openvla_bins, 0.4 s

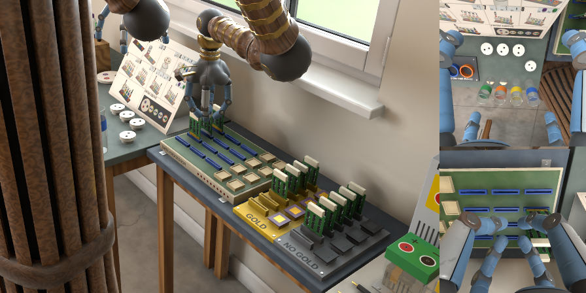R -38 -104 1508, -5 87 49, 12 -48 87, 31, tips 0 -25 178, 25 0 179, 0 26 178, -25 0 179. L -284 -356 1567, -5 84 53, 100 8 -4, 195, tips 0 110 179, 110 0 179, 0 -110 179, -110 0 179. Base. Camera 791, 5 -86 -50

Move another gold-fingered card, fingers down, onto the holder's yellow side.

98 123 165 129 127 128 41 128 128 128 128 128 128 128 128 128 128 128 128 127 128 128 128 128 128 255 128 128 128 128 128 128 128 128 128 128 128 128 128 128 128
